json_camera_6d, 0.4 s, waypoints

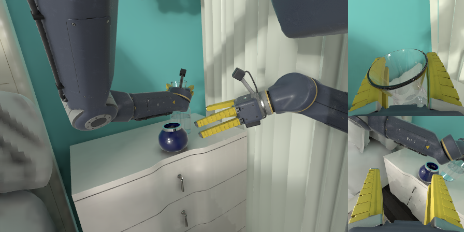R 84 14 551, -85 27 45, 36 -31 88, 110. L 29 -133 938, 5 -31 95, 100 6 -3, 93. Camera 359, -10 -95 -29
{"right": {"position": [0.084, 0.014, 0.551], "rotation": [-0.380, -0.910, -0.167, 0.359, -0.312, 0.880], "gripper": 0.110}, "left": {"position": [0.029, -0.133, 0.938], "rotation": [0.052, -0.949, -0.310, 0.997, 0.065, -0.032], "gripper": 0.093}}

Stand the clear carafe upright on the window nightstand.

{"right": {"position": [0.084, 0.013, 0.551], "rotation": [-0.380, -0.910, -0.167, 0.359, -0.312, 0.880], "gripper": 0.110}, "left": {"position": [0.030, -0.130, 0.938], "rotation": [0.052, -0.950, -0.309, 0.998, 0.063, -0.024], "gripper": 0.110}}
